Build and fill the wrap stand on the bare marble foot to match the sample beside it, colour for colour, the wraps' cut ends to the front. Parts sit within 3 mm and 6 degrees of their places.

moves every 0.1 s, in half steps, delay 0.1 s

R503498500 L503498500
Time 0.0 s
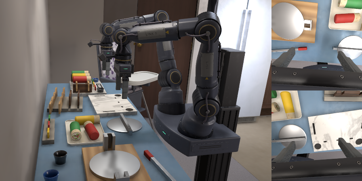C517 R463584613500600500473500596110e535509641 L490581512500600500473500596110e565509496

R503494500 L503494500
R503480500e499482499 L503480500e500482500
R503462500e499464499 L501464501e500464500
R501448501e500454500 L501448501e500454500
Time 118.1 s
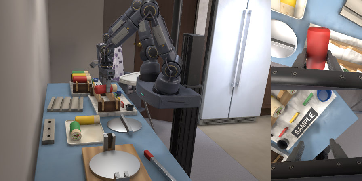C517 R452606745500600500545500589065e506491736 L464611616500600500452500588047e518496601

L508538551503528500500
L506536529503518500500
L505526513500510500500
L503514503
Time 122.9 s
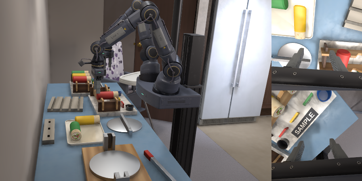C517 R452606745500600500545500589065e506491736 L453606592499600500470500595065e516500590

L470562417500502500500
L477578436
L487580461
L493568481
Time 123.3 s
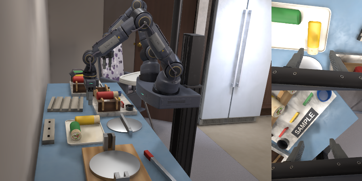C517 R452606745500600500545500589065e506491736 L446618574500600501471499596065e507510583

L500546494
L501526499
L503512500
hold
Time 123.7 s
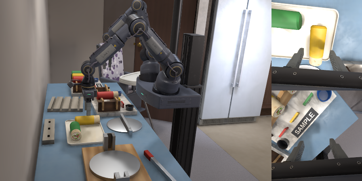C517 R452606745500600500545500589065e506491736 L445629572500600500471500596065e501516581

hold
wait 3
L500498503
hold
hold
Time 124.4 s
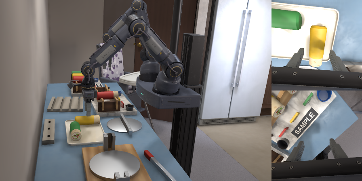C517 R452606745500600500545500589065e506491736 L445629572500600500471500596065e501516581

hold
L503512500
L500530500
L500546500
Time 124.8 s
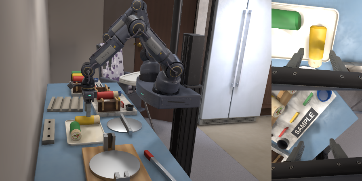C517 R452606745500600500545500589065e506491736 L445631572500600500471500596065e501516581

L501552499
L503546500
L503532500
L501516501
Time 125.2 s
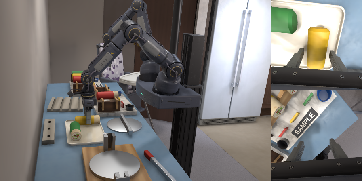C517 R452606745500600500545500589065e506491736 L445641572500600500471500596065e496522580

hold
hold
L503498500500500500479
L503498500
hold
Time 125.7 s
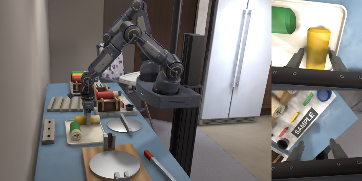C517 R452606745500600500545500589065e506491736 L445642572500600500471500596065e495524580

hold
hold
hold
L501496501
L500482500
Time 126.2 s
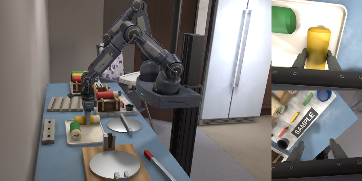C517 R452606745500600500545500589065e506491736 L445642572500600500471500596047e495524580

L501462501
L502432504
L505406510
L505392521
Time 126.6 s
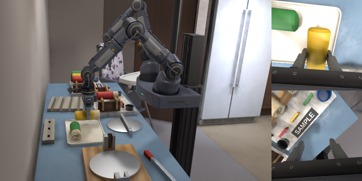C517 R452606745500600500545500589065e506491736 L445633572500600500471500596047e498519581

L509392538
L513402557
L515414573499498499500
L517434588
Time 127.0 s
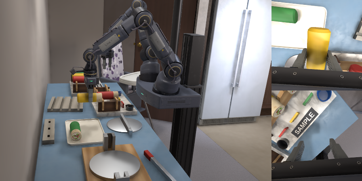C517 R452606745500600500545500589065e506491736 L447612582500600500471500596047e508507586

L519450601
L522470607
L523482612
L523492612
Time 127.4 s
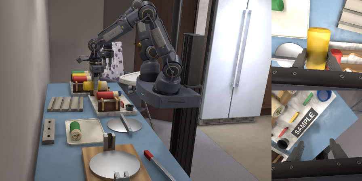C517 R452606745500600500545500589065e506491736 L451603603500600499470501595047e514499595

L523498612
L523506615501498501500
L524514613
L522528609
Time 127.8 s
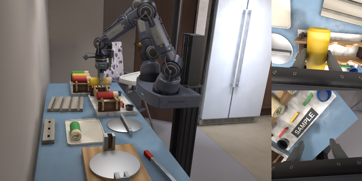C517 R452606745500600500545500589065e506491736 L455603626500600500469500595047e514497604

L521540600
L516556571
L510562539
L506554514
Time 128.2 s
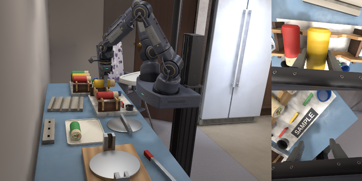C517 R452606745500600500545500589065e506491736 L459613644500600499469500595047e509499615

L503536503
L501516499
hold
L501498499500500500500
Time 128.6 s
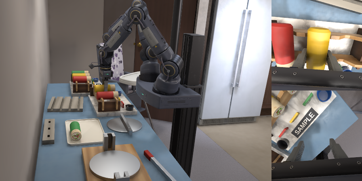C517 R452606745500600500545500589065e506491736 L459620645500600500469500595047e504502619

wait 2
L501502499
L503506497
L503510497
L503510497
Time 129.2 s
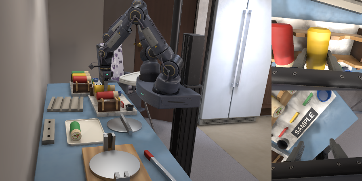C517 R452606745500600500545500589065e506491736 L459620645500600500469500595047e504503619

L501508499
L501508499
L503508500
L503508500
